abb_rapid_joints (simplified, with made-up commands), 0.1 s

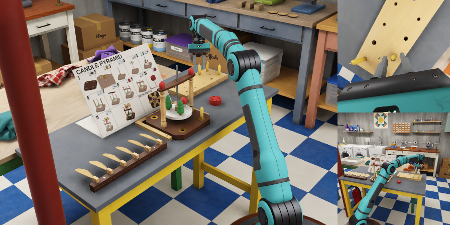R joints 31 35 58 5 107 15, 805 -420 70, -25 24 -94, 70 71 0, 34. Base. Camera -463 1129 904, 61 -63 -48, -73 -68 -3
MoveAbsJ [30.7,34.7,57.7,5.1,107.0,14.7], v10, fine, tool0;
g_MoveTo 34.5;
Set_base [0.0,0.0,0.0];

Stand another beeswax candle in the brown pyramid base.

MoveAbsJ [30.7,34.3,59.1,5.1,105.9,14.6], v60, fine, tool0;
Set_base [-0.2,-0.1,0.0];
